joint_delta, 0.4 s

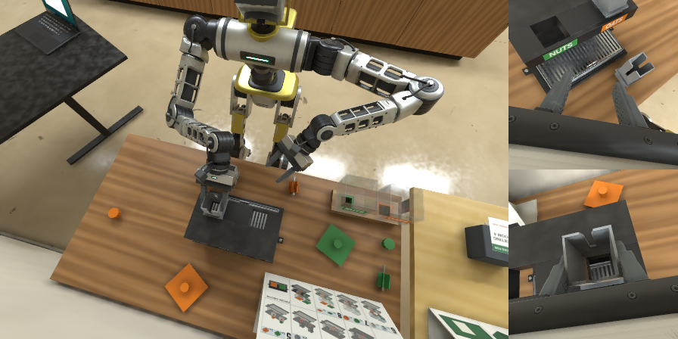R joints 57 7 -50 93 14 -95 51, 582 -23 220, 71 0 -71, 0 -100 0, 56. L joints 109 68 -112 132 -108 40 -151, 427 142 231, 50 -50 -70, -70 -71 0, 56. Torso joints 368. Base. Camera 719 152 933, -37 -10 -92, -26 97 -1

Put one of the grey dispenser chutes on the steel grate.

R487502494499492512504489 B500500500
